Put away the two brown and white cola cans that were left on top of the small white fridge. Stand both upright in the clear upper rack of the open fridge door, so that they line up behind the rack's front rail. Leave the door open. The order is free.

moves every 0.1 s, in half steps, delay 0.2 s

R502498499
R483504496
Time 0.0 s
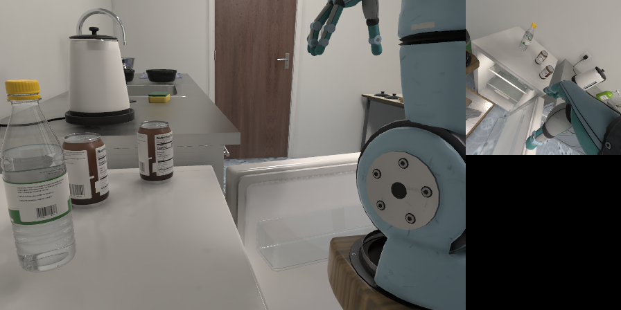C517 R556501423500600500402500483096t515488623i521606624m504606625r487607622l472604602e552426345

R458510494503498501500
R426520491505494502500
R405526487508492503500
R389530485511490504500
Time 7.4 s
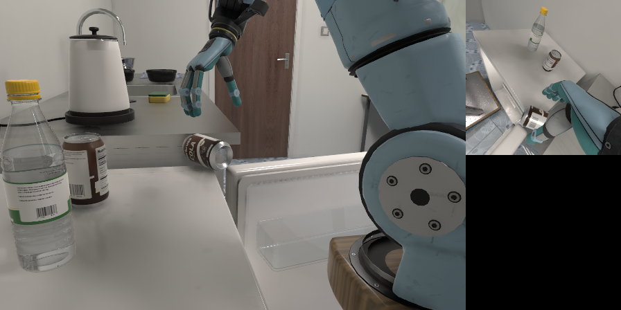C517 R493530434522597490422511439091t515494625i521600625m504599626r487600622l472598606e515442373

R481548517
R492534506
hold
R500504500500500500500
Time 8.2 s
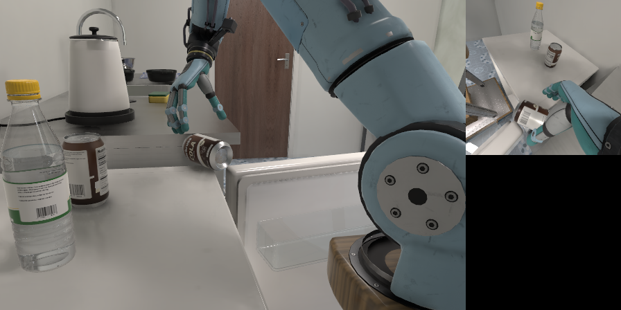C517 R486539440534592480428512432092t515493625i521600625m504600626r487600622l472600604e503455386

R502568495
R500572496i500496500r500496500e488524518
R501562497t500503500i500496500m500496500r500496500l500496502
R501546497t500503500i500495500m500496500r500496500l500496502
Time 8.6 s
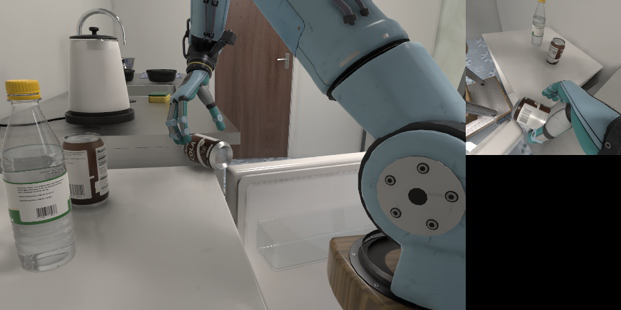C517 R486549440534592480429512431083t515497625i521595625m504596626r487597622l473597606e501459388

R504530498t500504500i500496500m500496500r500496500l500496502
R504516498i500495500m500496500r500496500l500496502
Rt500503500i500495500m500496500r500496500l500495501
Rt500503500i500495500m500495500r500496500l500495501
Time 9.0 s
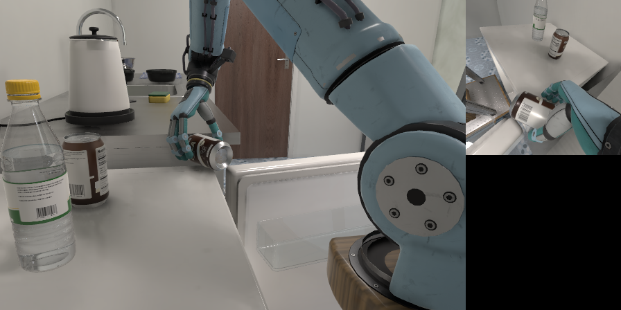C517 R486555440534592481429512431074t515501625i521590625m504592626r488592622l473592608e500461390

Rt500503500i500495500m500495500r500496500l500495500
R501498497t500503500i500495500m500495500r500496500l500495500
Rt500503500i500495500m500495500r500495500l500495500
Rt500498500i500499500m500495500r500495500l500495500
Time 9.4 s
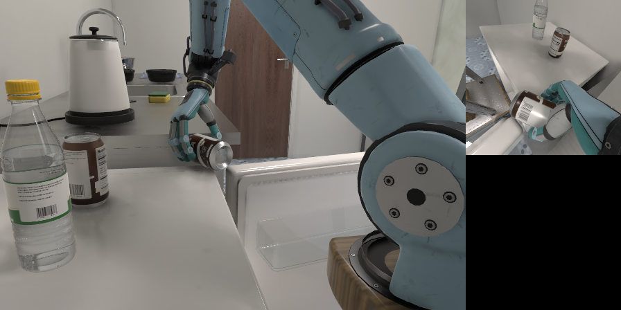C517 R486556440534592481429512431065t515504625i521583625m504586626r488587622l473584609e500461390

Ri500501500m500494500r500495500l500495500
Rm500494500r500495500l500495500
Rt500506500i500497500m500498499r500495500l500499500
Rt501522499i500488499m500495498
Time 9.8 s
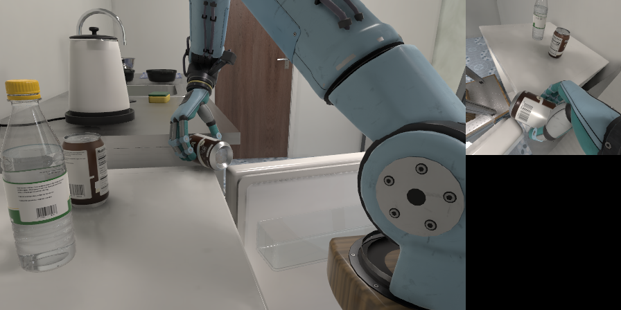C517 R486556440534592481429512431065t515502625i521583625m504581626r488581622l473578609e500461390

Rt502536495i499481497m500491497r500495499
Rt502539493i499480496m500489497r500494499
R504490494t502540492i499478496m500486497
R510480487l500497500
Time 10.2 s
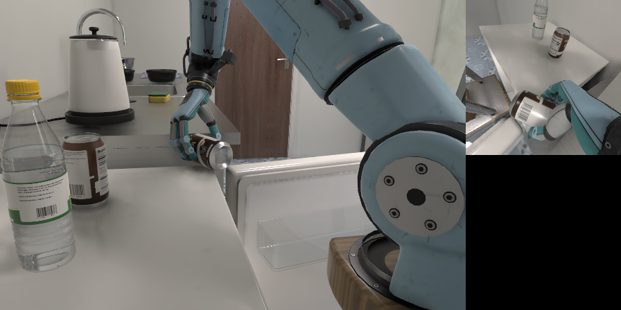C517 R486556440534592481429512431059t516506625i521581625m504580625r487579622l473578609e500461390

R514458481r501494499
R515434480503500501500t501539492
R523412477509502505500
R535400476519502514500
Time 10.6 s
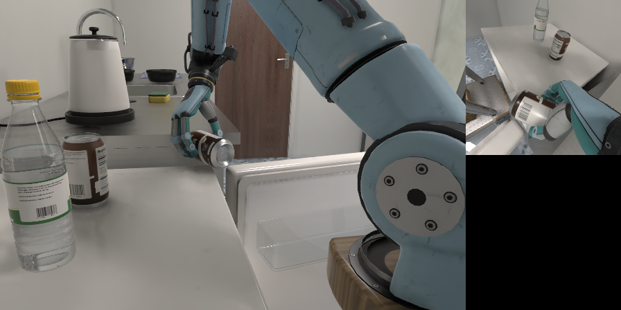C517 R487552438534592481429512431059t516506625i520581625m504580625r487578622l472576609e501459388

R552406473528504520500
R569426472534506524500
R579450472538506527500
R584470472538506527500t500540492l500498500
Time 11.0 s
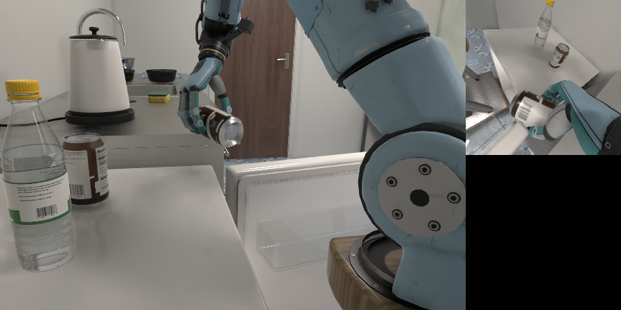C517 R493538435527596491427514434059t516506625i520581625m504580625r487578622l472576609e509448378

R584482472540506526500
R582488473540508526500
R580492474540508526500
R578492475540508526500
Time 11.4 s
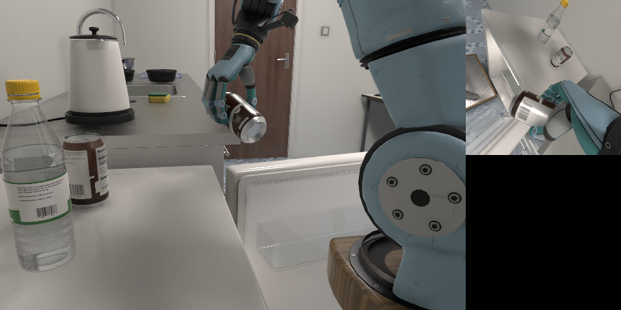C517 R506534432512599512422516440059t516506625i520581625m504580625r488578622l472576609e524435364

R575496476540506526500t499540492
R573496477538506527500
R574500479539506529500
R575504481539506529500
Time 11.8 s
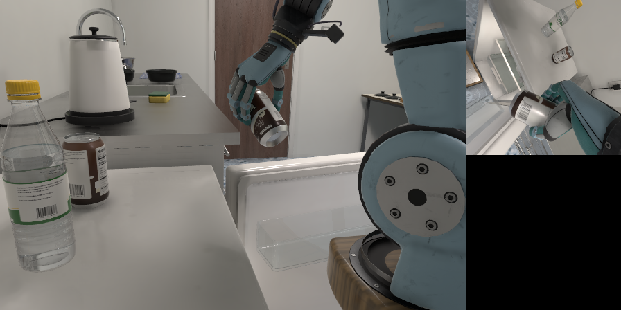C517 R519533428496593536416516448059t516506625i520581625m504580625r488578622l472576609e543427349

R575508483540506526500
R574512485540506526500t498540492i500478496
R576518489540508526500
R575522492540508526500
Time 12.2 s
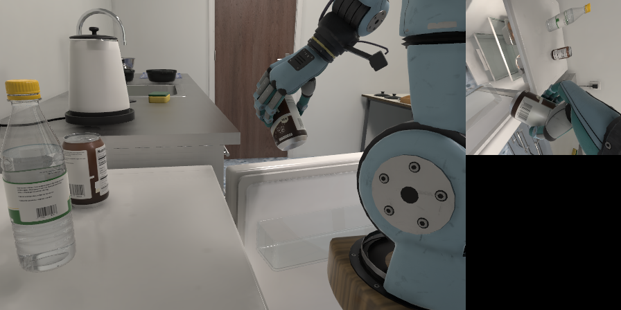C517 R529534427484583553413513453059t516506625i520581625m504580625r488578622l472576609e550426343

R577530497540508526500
R579536501540506526500e477522612
R580546509540506526500
R583556516540508526500
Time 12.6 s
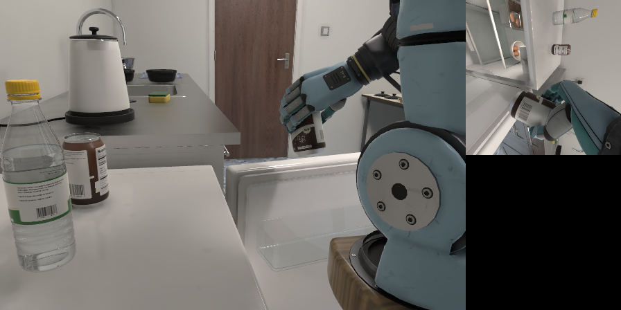C517 R540538426475566570409509459059t515506625i521580625m504580625r488578622l472576609e551426346

R588570523536508524500
R594582531529506518500
R593592534520504511500t497540492l501498500
R585598535
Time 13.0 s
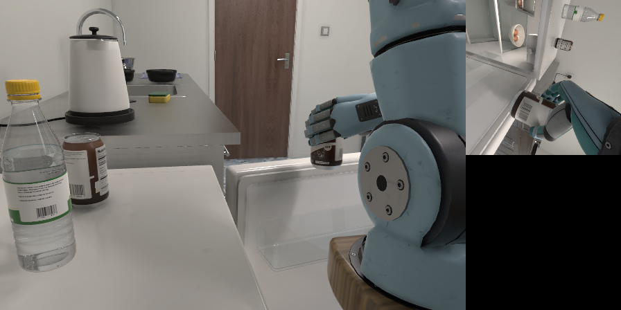C517 R553547430470546583407503464059t515506625i521580625m504580625r488578622l472576609e549435375

R568596527
R547592517
R528582510
R514570503
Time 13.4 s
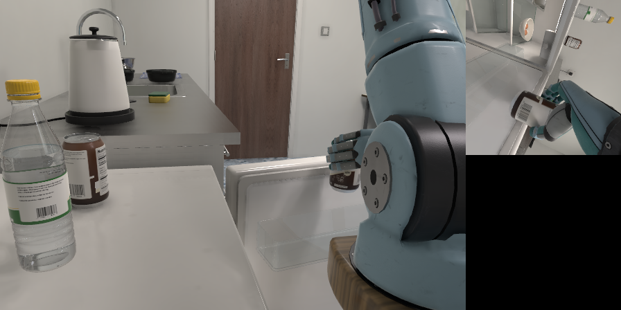C517 R567564436469540586406502465059t515506625i521580625m504580625r488578622l473576609e561459407

R508552499
hold
hold
hold
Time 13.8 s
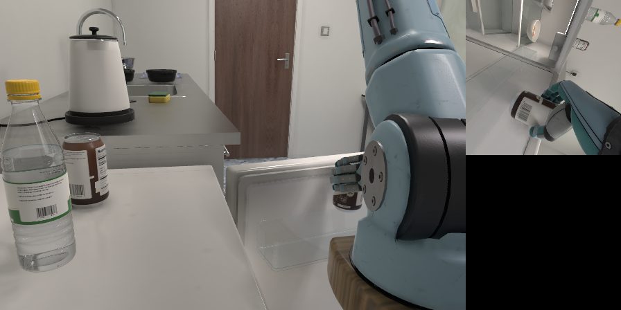C517 R569574437469540586406502465059t515506625i521580625m504580625r488578622l473576609e564467413

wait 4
R499498498
hold
hold
R498514512497500503500
R495532524495500504500
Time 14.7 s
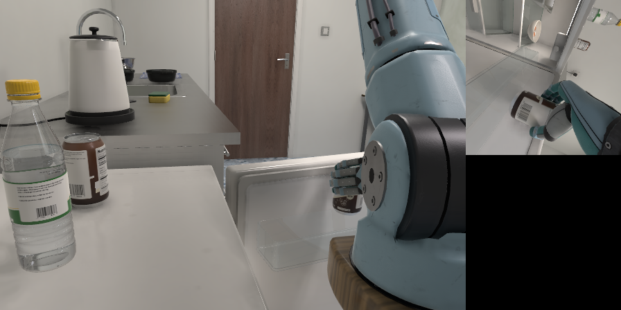C517 R569575437469540586406503466059t515506625i521580625m504580625r488578622l473576609e565468415

R496554526493500503500
R497566519493500503500
R499570507
R500568500
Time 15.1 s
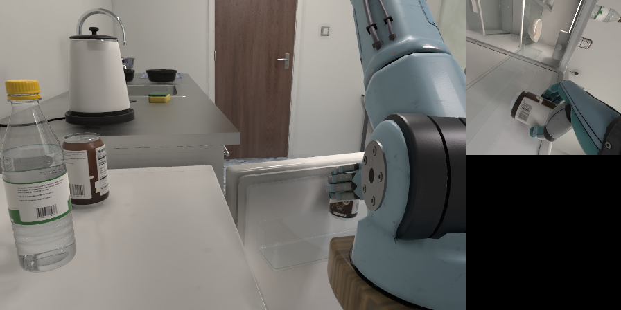C517 R568581440469542585406500465059t515506625i521580625m504580625r488578622l473576609e565473417

R501558497
R501550497
R501540497
R502530499m501487498r500494499l500498500
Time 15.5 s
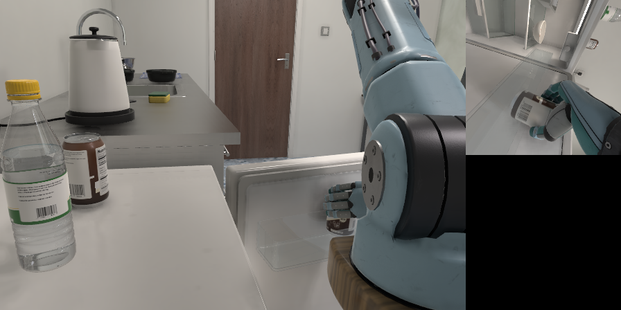C517 R568592441468543584406498465059t515506625i521580625m504580625r488578622l473576609e567483423

R501518497
hold
hold
hold
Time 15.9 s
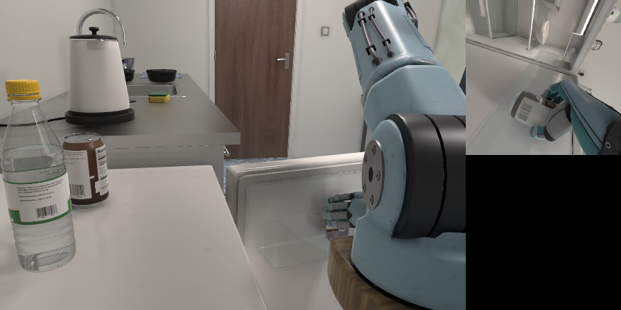C517 R568597441468543585406498465059t515506625i521580625m505580626r487578622l472576609e569489426

hold
Re489506505
Re472518512
Re457528516
R500498500t498529497i500485498m500491499r500496500l500499500e457530516
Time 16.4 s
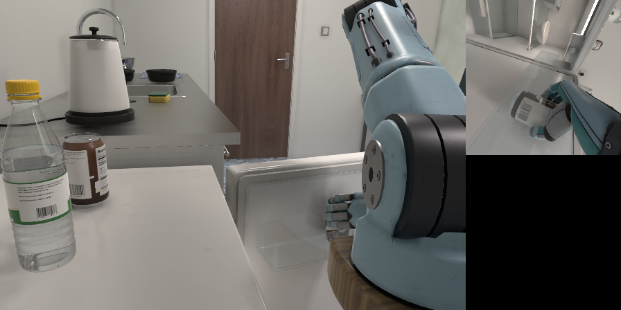C517 R568598440468543584406499466059t515506625i521580625m505580626r487578622l472576609e568490426

Rt499508500i500496500m500497500r500499500e475518508
R502500499500500500500t500499500i500501500m500501500r500501500l500501500e496502502
R502498499e507496497
Rt499500500i500501500m500501500r500501500l500502500
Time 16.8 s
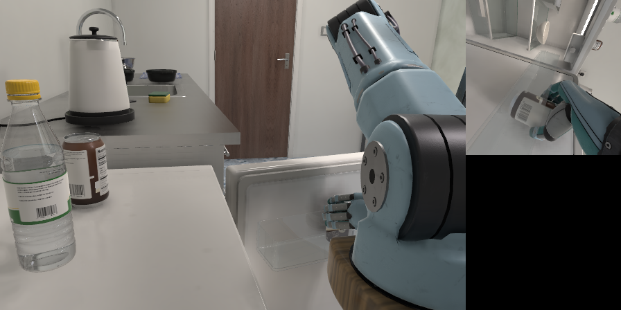C517 R568598441468543584406498465061t515505625i521581625m505580626r487579622l472576609e562494429

Rt499500500i500501500m500501500r500501500
Rt499498500i500503500m500503500r500503500l500504500
Rt500495500i500508500m500510499r500510500l500509500
Rt500494500i500510500m500512499r500513500l500514499
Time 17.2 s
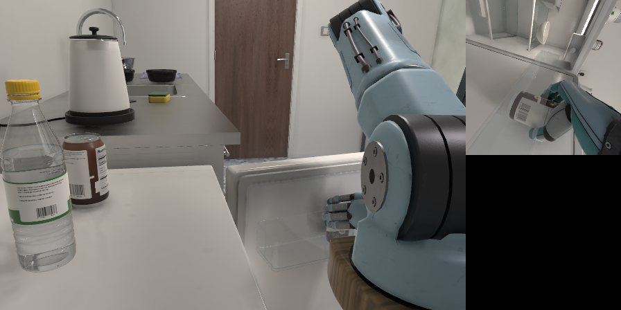C517 R568598441468543584406498465064t515503625i521583625m505582626r487581622l472578609e563493428

Rt500493500i500511500m500512499r500515499l500515497
Rt500492500i500511500m500510500r500512500l500513496
Rt501492499m499510500r500509500l500510495
Ri499505500r500506500
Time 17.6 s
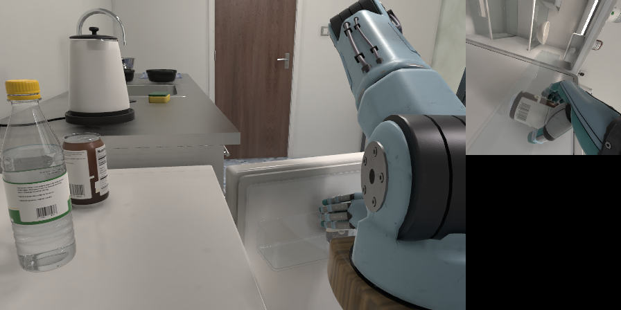C517 R568598441468543584406498465084t514496625i521594626m505595625r487596621l472594607e563493428

Rt500499500i500504500
Rm500501500
Ri500501500
hold
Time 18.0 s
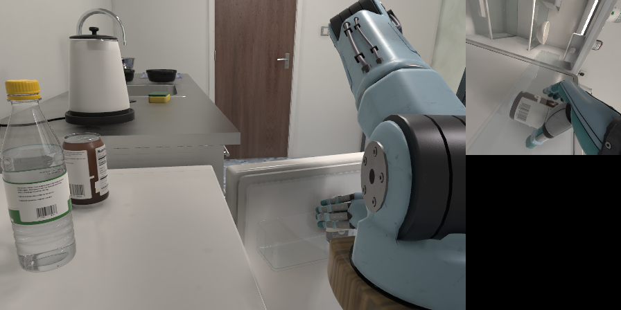C517 R568598441468543584406498465096t515490624i521603625m504603625r487603622l473599605e563493428

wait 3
R501496497
R501482497
R501464497
R500440496
R501420493
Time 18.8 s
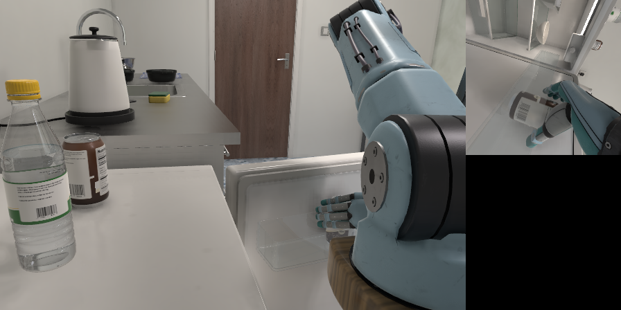C517 R568596441468543584406498465096t515491624i521603625m504604625r487604621l473599605e563491428

R500398491
R496380486
R489368481
R484362474
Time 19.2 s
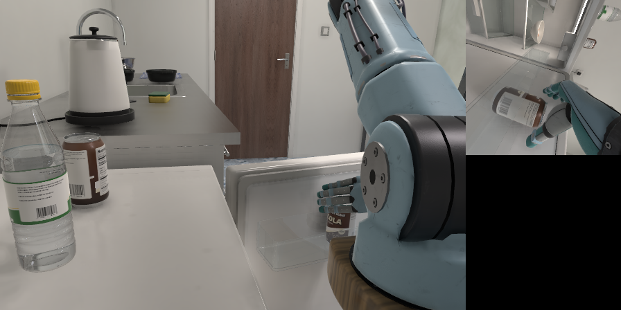C517 R568586440468543584406498465096t515491624i521603625m504604625r487604621l473599605e561482423

R480360469
R478358468
R470360465496500500500e451370356
R460366463489500496500
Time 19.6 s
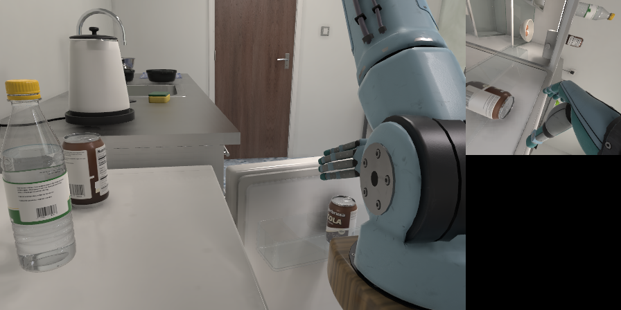C517 R566564436468544584406499466096t515491624i521603625m504604625r487604621l473599605e555461409

R441378460484498494500
R428392459482498493500
R419414459482498493500
R415434459482498493500
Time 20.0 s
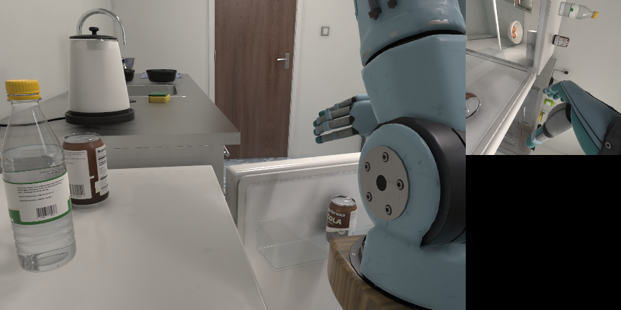C517 R559542431469548582406499465096t515491624i521603625m504604625r487604621l473599605e546439382

R410448458480498494500
R396458456474498491500e622480303
R384464454474498490500e614498340
R374470454470498487500
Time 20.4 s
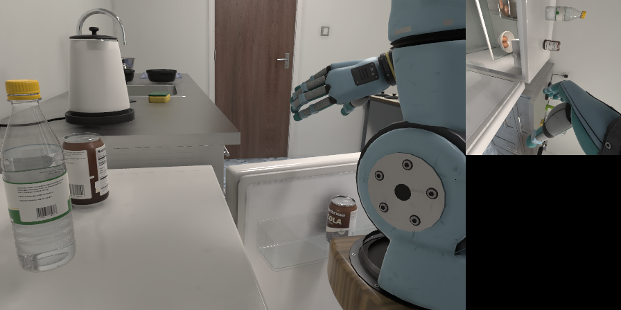C517 R545531424470558576407499464096t515491624i521603625m504604625r487604621l473599605e552426345

R366478453470498487500
R364482452470498487500
R362486453468498488500
R362488453468496488500
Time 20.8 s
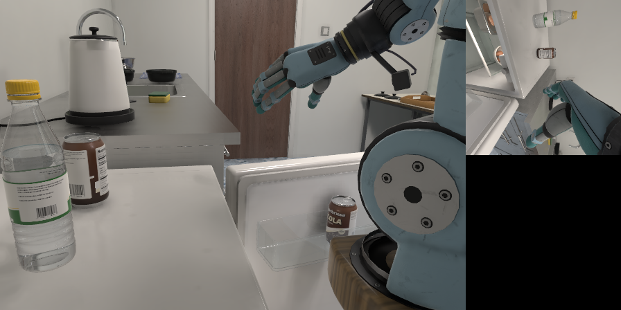C517 R525527416474572564407500463096t515491624i521603625m504604625r487604621l473599605e568426324

R363490455468496488500
R363490455468496488500
R362488453471498489500
R362490453472498490500
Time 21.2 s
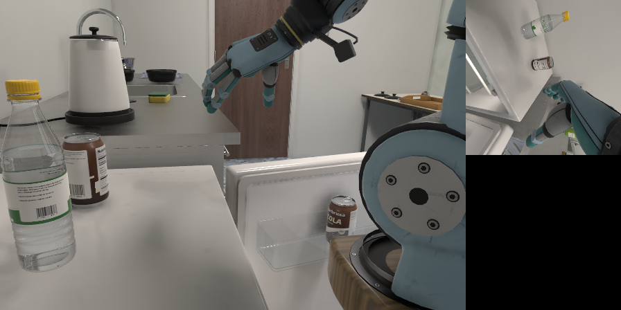C517 R503525408480584550408501461096t515491624i521603625m504604625r487604621l473599605e566426323

R363490450474498491500
R364490452476498491500
R364492452479498492500
R368496452484498494500
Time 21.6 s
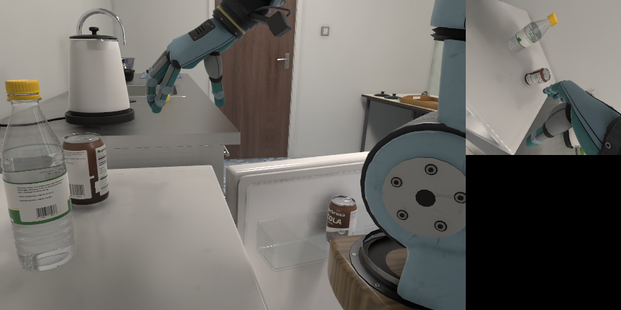C517 R478524399486593534408501460096t515491624i521603625m504604625r487604621l473599605e555425331

R375500454490498498500
R390506456494500501500
R404512459
R420518465
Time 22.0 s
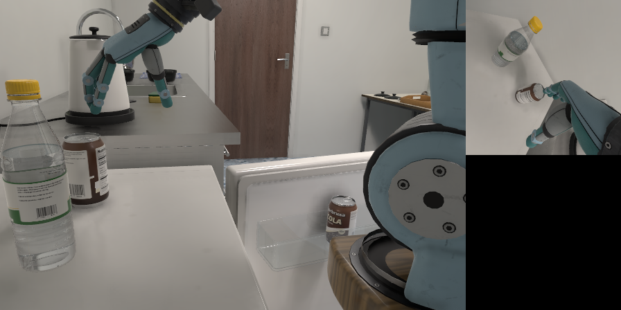C517 R459524392489596526409501459096t515491624i521603625m504604625r487604621l473599605e547425336

R438518472
R463512481
hold
R497500497
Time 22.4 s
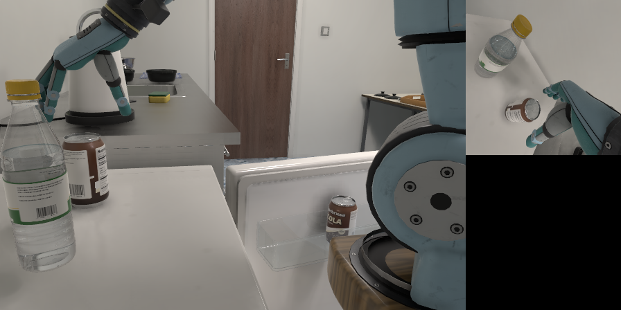C517 R443527386489596525409500459096t515491624i521603625m504604625r487604621l473599605e537426340

hold
hold
hold
R502498499
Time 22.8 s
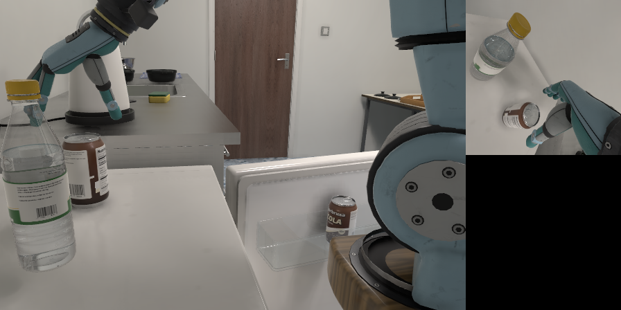C517 R442527386489596525409500459096t515491624i521603625m504604625r487604621l473599605e537427340

hold
R503498501
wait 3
R505522502t500502500i500499500r500499500l499498501
R509546505t500505500i500495500m500496500r500495500l499495502
R507568506t500508500i500492500m500492500r500492500l500493503
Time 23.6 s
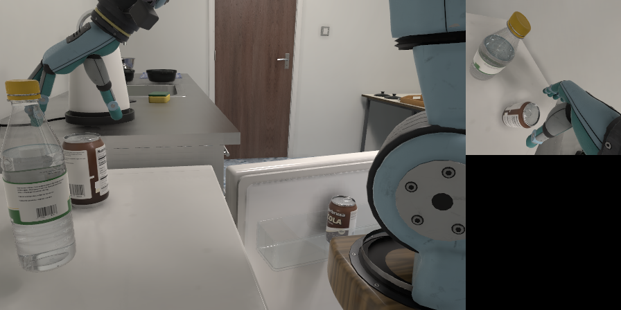C517 R442528386489596525409500459096t515491624i521603625m504604625r487604621l473599605e536427340

R505572502t500510500i500490500m500490500r500490500l500493502
R504564500t500511500i500490500m500489500r500490500l500493501
R504548498t500511500i500490500m500489500r500489500l499492500
R502530499t500511500i500489500m500489500r500489500l499493499
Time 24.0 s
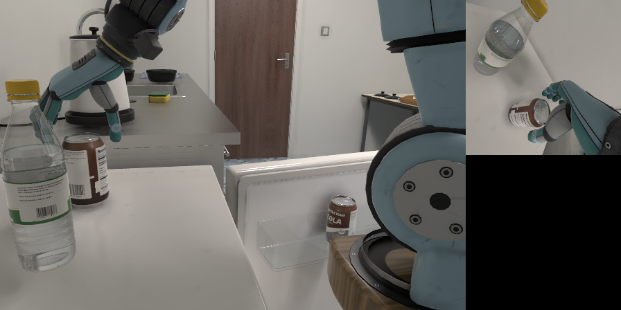C517 R443539387489596525409500459075t515502624i521591625m504593625r487593621l474586610e531428344

R502518499t500511500i500489500m500489500r500489500
Rt500501500i500499500m500496500
Rt501514499i500494500r500498500l500504500
Rt502530496i500486499m500494499
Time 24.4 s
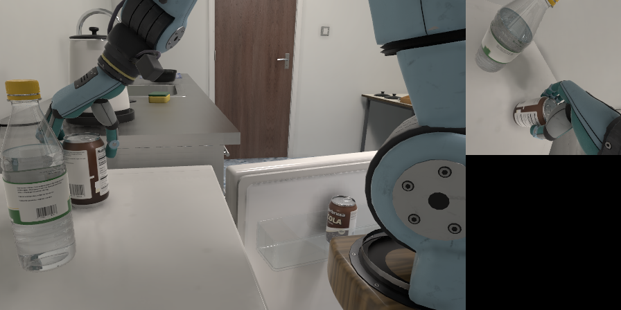C517 R443543387489596525409500459060t515509624i521584625m504585626r487581621l473579609e528429345

Rt503540491i499479498m501490498l500503500
hold
Rt503539490i499477497m501487498r501494499l500497500
R502492499i499476496
R502478499m500486497
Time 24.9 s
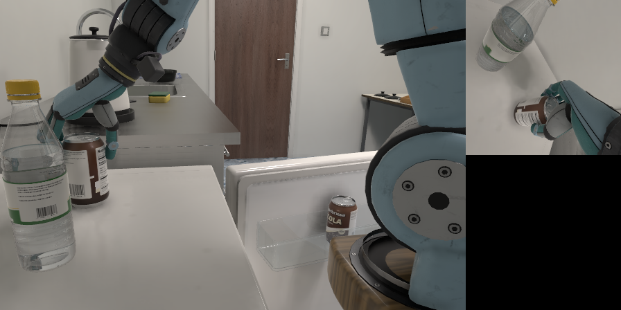C517 R443544387489596525409500459058t515512624i521585625m504586625r487581621l473582609e528429346

R507456501r500494500
R519434503
R543426510
R574432520
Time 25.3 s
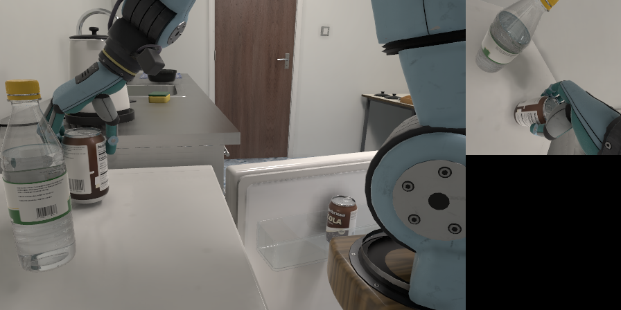C517 R444539387489596525409500459058t516512625i521584625m503585625r487578622l473580609e531428343

R605450531
R625470537
R637484539t500539489m501488498
R639492540
